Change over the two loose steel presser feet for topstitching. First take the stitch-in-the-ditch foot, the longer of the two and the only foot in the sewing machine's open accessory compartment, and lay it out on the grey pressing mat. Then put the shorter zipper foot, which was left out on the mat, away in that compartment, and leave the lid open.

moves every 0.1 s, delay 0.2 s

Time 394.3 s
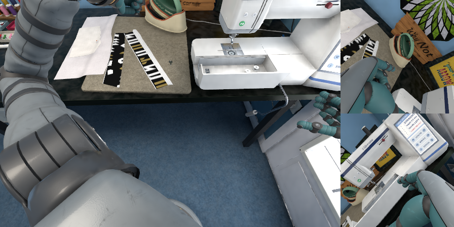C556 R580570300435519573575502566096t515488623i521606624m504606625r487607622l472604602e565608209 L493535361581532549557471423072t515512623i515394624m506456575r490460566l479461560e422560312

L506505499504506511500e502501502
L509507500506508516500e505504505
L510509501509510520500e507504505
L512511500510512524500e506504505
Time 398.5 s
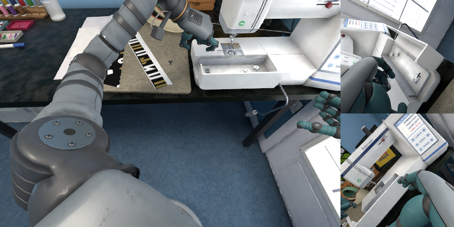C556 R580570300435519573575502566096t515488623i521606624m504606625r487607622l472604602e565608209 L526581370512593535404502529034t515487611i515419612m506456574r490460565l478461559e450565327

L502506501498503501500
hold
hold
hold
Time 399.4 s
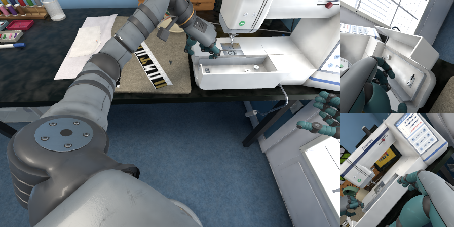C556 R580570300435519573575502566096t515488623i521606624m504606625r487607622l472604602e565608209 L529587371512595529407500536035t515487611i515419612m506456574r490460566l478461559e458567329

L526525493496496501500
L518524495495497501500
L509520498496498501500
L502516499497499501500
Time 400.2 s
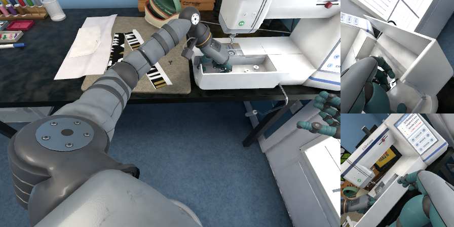C556 R580570300435519573575502566096t515488623i521606624m504606625r487607622l472604602e565608209 L542603369506598520404500529035t514487611i515419612m506456574r490460566l478461559e469572328

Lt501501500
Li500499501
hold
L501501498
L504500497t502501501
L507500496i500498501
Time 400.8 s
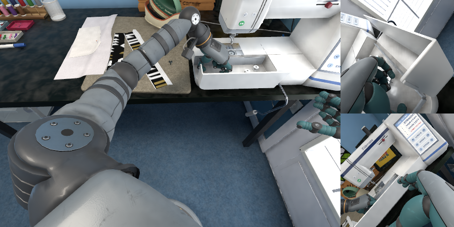C556 R580570300435519573575502566096t515488623i521606624m504606625r487607622l472604602e565608209 L543603369506598520404500529035t514488611i515420612m506456574r490460566l478461559e469572328

L509500496t501500500
L509501496t500499500i500498500
L509501496
L509500495
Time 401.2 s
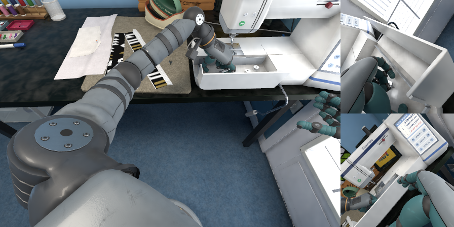C556 R580570300435519573575502566096t515488623i521606624m504606625r487607622l472604602e565608209 L546603367506598520404500529036t516489611i515419612m506456574r490460566l478461559e471572328

L508500496
L505500497
hold
Lt500499500
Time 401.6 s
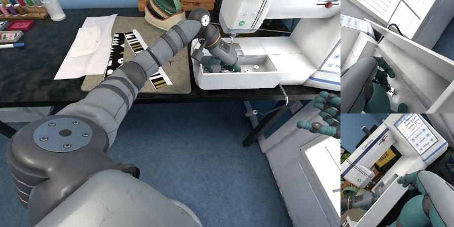C556 R580570300435519573575502566096t515488623i521606624m504606625r487607622l472604602e565608209 L550603366506598520404500529036t515488611i515418612m506456574r490460566l478461559e474572328

Li501499500
Lt500497496i501503496
L500499499503503499500t501492495i502509496
L501498500507505498500t501494498i500501500
L502497502509507497500t500490498i501510497m500500499r500500499l501500499
L504497504509509496500t502481494i504519491m500500497r500500497l501500497
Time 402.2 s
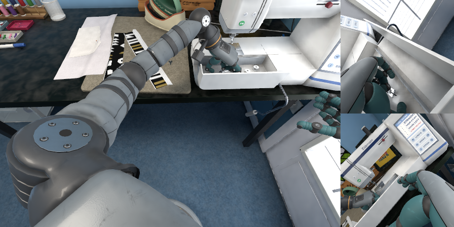C556 R580570300435519573575502566096t515488623i521606624m504606625r487607622l472604602e565608208 L550603366507597522405501530030t516484608i516422609m506456574r490460566l478461559e474572327

L505498505509511496500t502476490i505525486
L505500506508511496500t503480491i504518491m500500497r500500497l501500497
L505501506507511496500t499512504i497489507m500500503r500500503l500500503
L505502506506510497500t499516506i497485510m500500502r500500502l500500502
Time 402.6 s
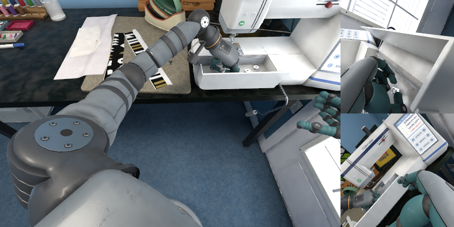C556 R580570300435519573575502566096t515488623i521606624m504606625r487607622l472604602e565608209 L552602369516593533410501543001t517465602i519441601m506456571r490460563l479461557e474573327

L504504504504506498500t499516506i497486507m500500503
L502505502502503499500i499495501r500499501l500500501
Li499498500
hold
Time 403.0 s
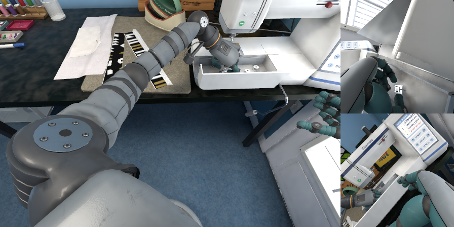C556 R580570300435519573575502566096t515488623i521606624m504606625r487607622l472604602e565608209 L554603372525589538416501555015t517474606i518432608m506457573r490460565l479461559e476573327

L500502499
hold
Lt500498500i500502501
Lt500496500i500504501
hold
L498502500t501496500i501504500
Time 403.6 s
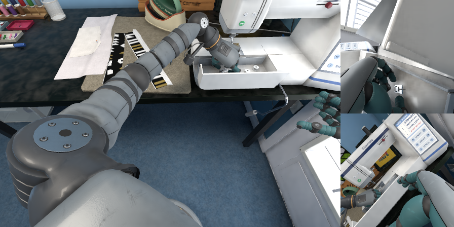C556 R580570300435519573575502566096t515488623i521606624m504606625r487607622l472604602e565608209 L555604372526589538417501556016t517475606i517431607m506457574r491459566l479461560e477573327

Li500505500
Lt500498500
L498502499t500498501i500504501
Lt500498501i500504501
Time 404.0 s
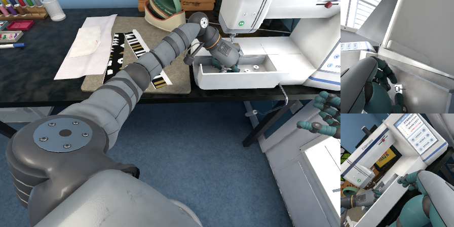C556 R580570300435519573575502566096t515488623i521606624m504606625r487607622l472604602e565608209 L555604372526589538417501556010t517471606i518435607m506457574r491459566l479461560e477573327

Lt500497500i500504500
Lt500497500i500505500
Lt501497500i501505500
Lt501499500i500500501
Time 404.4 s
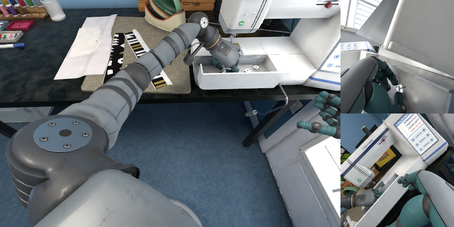C556 R580570300435519573575502566096t515488623i521606624m504606625r487607622l472604602e565608209 L555604372526589538417501556005t517468606i518440607m506457574r491459566l479461560e477573327

Lt500499499i500501499m500500499r499500499l500500499
Lm500500497r499500497l500500498
L498503499499499501500t500498499i500503499l500500497
L495502498498495502500m500500497r500500497
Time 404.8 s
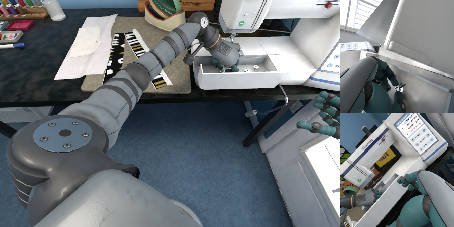C556 R580570300435519573575502566096t515488623i521606624m504606625r487607622l472604602e565608209 L555604372526589538417501556004t517467607i518441608m506457574r490459566l479461559e477573327

L492502496496491502500
L489502496495488503500m500500498r500499498l500499498
L488502495494487503500
L488502495493486503500
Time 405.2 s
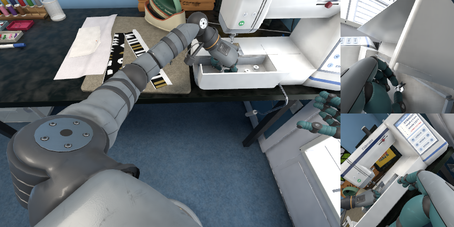C556 R580570300435519573575502566096t515488623i521606624m504606625r487607622l472604602e565608209 L553604372521591536412501548003t517467606i518441607m506456570r490460562l478461556e475573327

L488502495492486503500
L489502496490486504500
L491502497488487503500
L492503498488488503500
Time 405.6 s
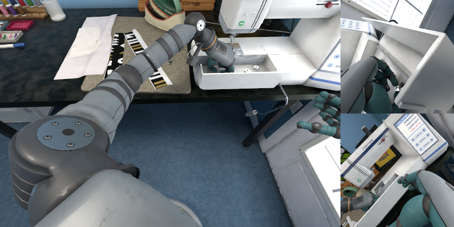C556 R580570300435519573575502566096t515488623i521606624m504606625r487607622l472604602e565608209 L549604370512594531405502532003t517467606i518441607m506456569r490459561l478460555e471574327

L492503497488488503500
L492503497489489503500
L493503497491491502500
L495503498495494502500
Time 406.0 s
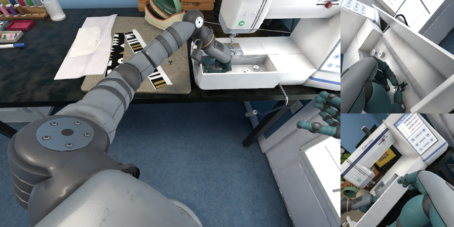C556 R580570300435519573575502566096t515488623i521606624m504606625r487607622l472604602e565608209 L545604369503599514401502511003t517467606i518441607m506456569r490459561l478460555e471573327

hold
L498502499499500501500
hold
hold
